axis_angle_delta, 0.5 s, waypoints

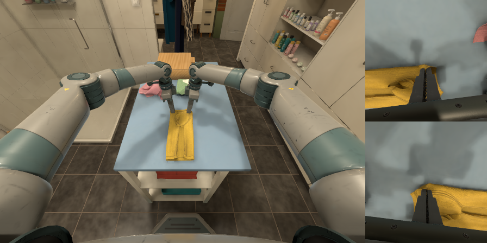R 728 -38 26, -7 14 -99, -100 0 7, 2. L 728 60 28, -6 -14 -99, 100 0 -6, 3. Base. Head 0 50. Camera 136 0 636, 64 0 -77, 0 -100 0

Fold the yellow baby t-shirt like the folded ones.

right position: -2.5 0.1 7.1; rotation: -0.02 -1.00 0.02 1.8; gripper: 0.0
left position: -2.5 0.0 7.1; rotation: 0.06 -1.00 0.03 2.1; gripper: 0.0
base: 0.0 0.0 0.0
head: -0.1 0.0
